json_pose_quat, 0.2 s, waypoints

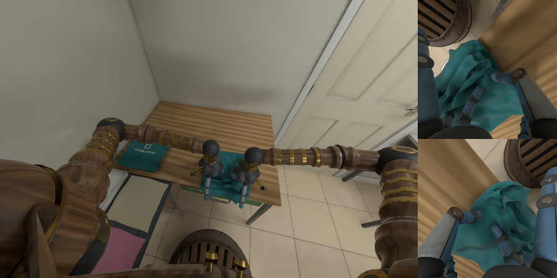R 489 -111 828, 9 0 -100, 1 100 0, 34, tips 0 -26 178, 143 0 160, 0 27 179, -146 0 158. L 497 73 826, 9 0 -100, 1 100 0, 34, tips 0 27 179, 146 0 158, 0 -27 179, -146 0 158. Base. Head 11 49. Camera 113 14 1595, 64 12 -76, 18 -98 0
{"right": {"position": [0.489, -0.111, 0.828], "rotation": [0.043, 0.003, 0.999, 0.000], "gripper": 0.034, "thumb": [0.000, -0.026, 0.178], "index": [0.143, 0.000, 0.160], "middle": [0.000, 0.027, 0.179], "ring": [-0.146, 0.000, 0.158]}, "left": {"position": [0.497, 0.073, 0.826], "rotation": [0.044, 0.006, 0.999, 0.000], "gripper": 0.034, "thumb": [0.000, 0.027, 0.179], "index": [0.146, 0.000, 0.158], "middle": [0.000, -0.027, 0.179], "ring": [-0.146, 0.000, 0.158]}, "base": [0.000, 0.000, 0.000], "head": [0.184, 0.855]}

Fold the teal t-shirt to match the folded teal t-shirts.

{"right": {"position": [0.484, -0.112, 0.810], "rotation": [0.042, 0.012, 0.999, 0.000], "index": [0.147, 0.000, 0.156], "middle": [0.000, 0.026, 0.179], "ring": [-0.146, 0.000, 0.157]}, "left": {"position": [0.492, 0.073, 0.808], "rotation": [0.042, 0.000, 0.999, 0.002]}}
